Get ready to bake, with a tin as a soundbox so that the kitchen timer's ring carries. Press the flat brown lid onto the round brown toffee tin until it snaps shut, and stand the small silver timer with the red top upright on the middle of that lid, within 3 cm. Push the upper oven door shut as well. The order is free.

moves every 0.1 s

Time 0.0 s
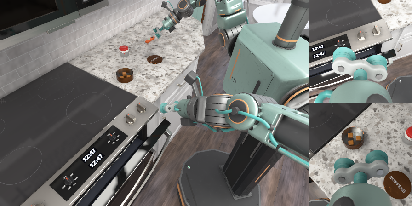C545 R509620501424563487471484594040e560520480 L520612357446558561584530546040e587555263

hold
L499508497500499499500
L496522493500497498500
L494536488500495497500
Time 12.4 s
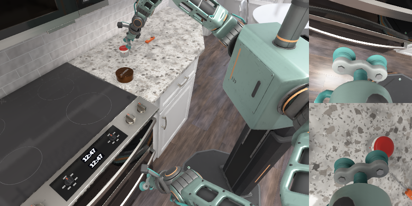C545 R466647526456587524462458583040e519550461 L501689333449579534555500583040e560595265

R502502540498501489500
R502502528498501491500
R501501514499500495500
hold
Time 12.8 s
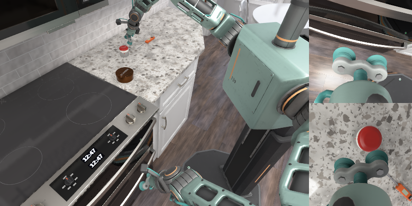C545 R466648537466591522458464584040e518554472 L501689333449579534555500583040e560595265

hold
hold
hold
hold
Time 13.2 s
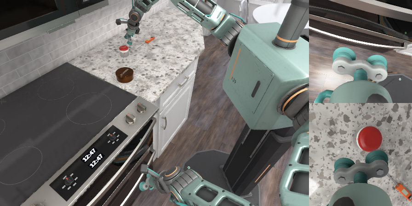C545 R466648536466591522458464584040e518554472 L501689333449579534555500583040e560595265

R498504502498500496460
R494509504495500492500
R490514506492500488500
R489518508490500485500
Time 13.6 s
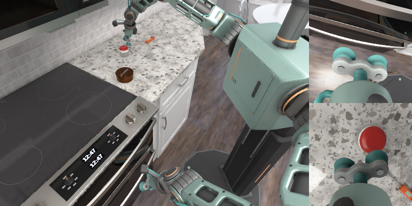C545 R463652538479597514454477586000e517559478 L501689333449579534555500583040e560595265

R488521509489500484500
R488522509490500485500
R492521507492500489500
R496520504494500493500
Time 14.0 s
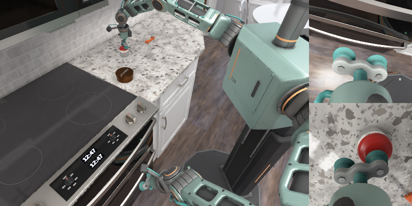C545 R459661542498600502452498588000e517575495 L501689333449579534555500583040e560595265

R498516501497500496500
R500512500
R500507500
hold
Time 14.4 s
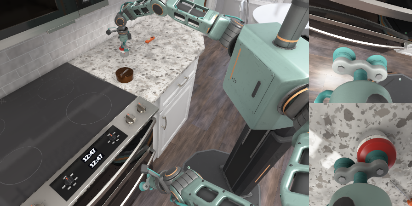C545 R459665542499600502452498588000e517581498 L501689333449579534555500583040e560595265

hold
hold
R500489500
R501475498
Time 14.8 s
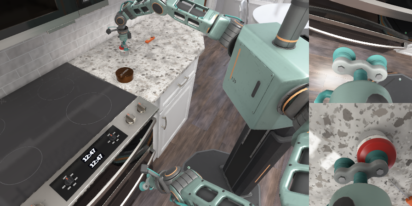C545 R458662542499600502452498588000e517579498 L501689333449579534555500583040e560595265

R502465486
R505463473e501468481
R506471458
R506484449
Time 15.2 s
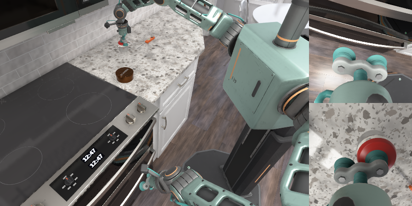C545 R460650529498600502452497588000e517565487 L501689333449579534555500583040e560595265

R506493446
R506496446
R507498445497501499500e501483462
R507499445e502487462
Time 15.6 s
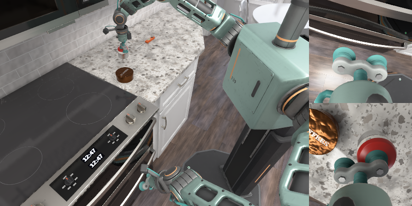C545 R463649506498600502452497588000e516555467 L501689333449579534555500583040e560595265

R507499445
R506499446
R506501449
R505503455
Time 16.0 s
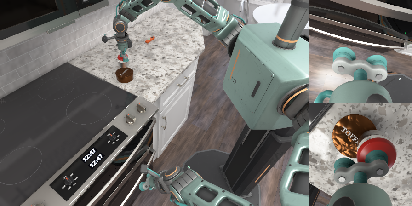C545 R466649484499600502452497588000e519550450 L501689333449579534555500583040e560595265

R503509469
R502516485e494509496
R501516496
R500512501
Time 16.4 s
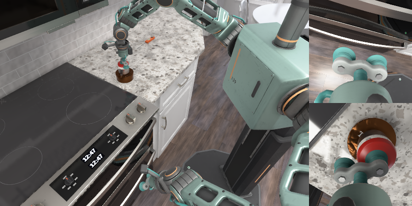C545 R466655478499600502452498588000e518552444 L501689333449579534555500583040e560595265

R501506501
hold
hold
hold
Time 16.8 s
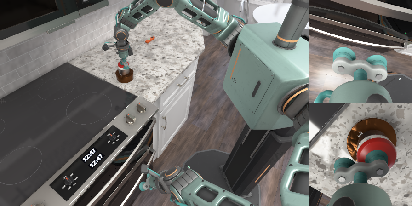C545 R466655478498600502452497588000e518553444 L501689333449579534555500583040e560595265

R500498500497500498530
R500494500
R500485501498500501500
R502479500499500505500
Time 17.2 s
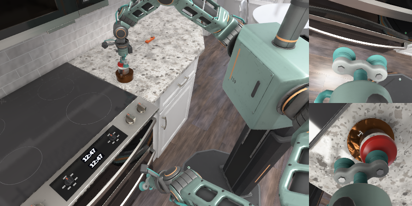C545 R466651478497600502452497588040e519551445 L501689333449579534555500583040e560595265

R509479498500500511500
R518482497502500516500
R530485495503500518500
R539487493503500519500
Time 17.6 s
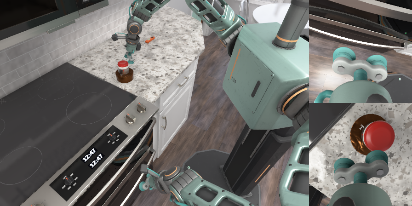C545 R475644476474596504454484587040e528541437 L501689333449579534555500583040e560595265

R542490492504500519500e531474484
R540492493504500518500e528478489
R531495495503500514500
R521496497502500510500
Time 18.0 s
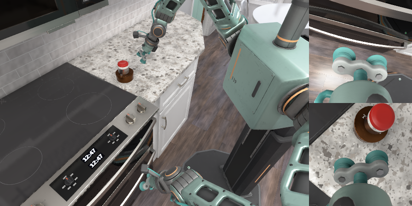C545 R491641474452587509460469586040e539532431 L501689333449579534555500583040e560595265

R511498498501500506500
hold
hold
hold
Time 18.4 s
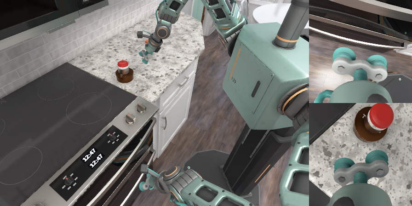C545 R492641473449585509461467586040e541531431 L501689333449579534555500583040e560595265

hold
hold
hold
hold
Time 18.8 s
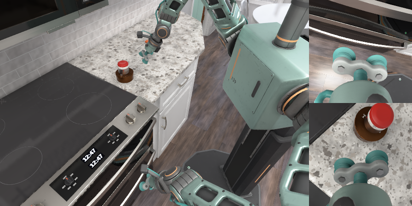C545 R492641473449585509461467586040e541531431 L501689333449579534555500583040e560595265

hold
hold
hold
hold
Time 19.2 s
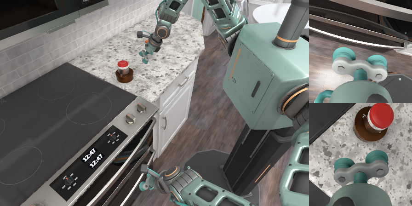C545 R492641473449585509461468586040e541531431 L501689333449579534555500583040e560595265

hold
hold
R500500500
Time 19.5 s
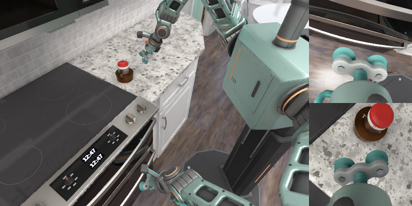C545 R492641473449585509461468586040e541531431 L501689333449579534555500583040e560595265

done
